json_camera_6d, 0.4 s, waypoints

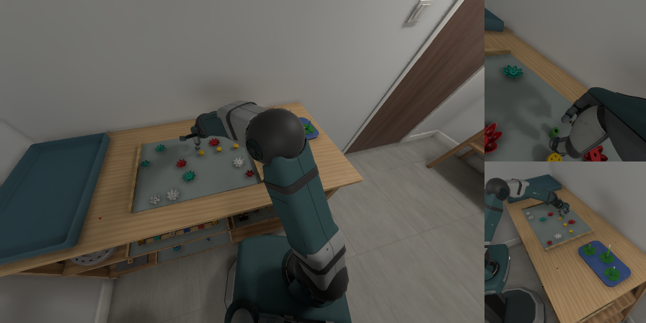R -221 -80 782, -19 65 74, -36 -74 56, 18, tips 15 24 124, 15 70 125, 6 43 74. Camera 615, 0 -61 -80
{"arm": {"position": [-0.221, -0.080, 0.782], "rotation": [-0.912, 0.163, -0.377, -0.364, -0.744, 0.561], "gripper": 0.018, "thumb": [0.015, 0.024, 0.124], "index": [0.015, 0.070, 0.125], "middle": [0.006, 0.043, 0.074]}}

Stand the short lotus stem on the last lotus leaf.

{"arm": {"position": [-0.224, -0.070, 0.794], "rotation": [-0.909, 0.169, -0.381, -0.372, -0.742, 0.558], "gripper": 0.011, "thumb": [0.015, 0.028, 0.124], "index": [0.016, 0.065, 0.125], "middle": [0.006, 0.043, 0.074]}}
